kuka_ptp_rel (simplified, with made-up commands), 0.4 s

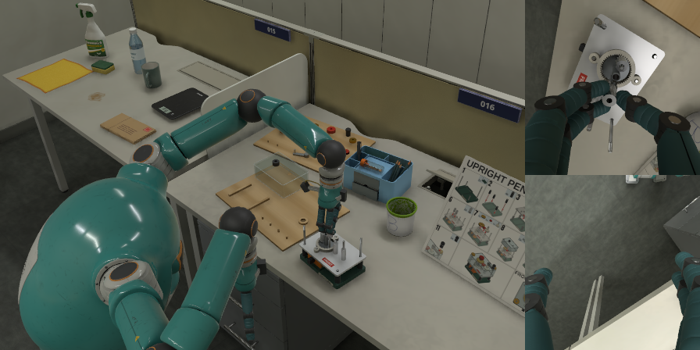R joints 134 100 -65 132 125 -102 -23, 343 -265 225, 0 0 -100, 0 100 0, 126, tips 0 -75 146, 12 74 147, -12 74 147. L joints 140 50 -97 81 -65 82 115, 571 68 134, -1 -2 -100, 53 85 -3, 4, tips 0 11 146, 12 -11 146, -12 -9 146. Torso joints 320. Base. Camera 389 -1113 1196, 1 81 -59, 100 -6 -7

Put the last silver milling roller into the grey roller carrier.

L: PTP_REL {A1 -0.79, A2 -0.06, A3 -0.27, A4 0.53, A5 -0.59, A6 -0.99, A7 0.30}
L: GRIP(0.0)
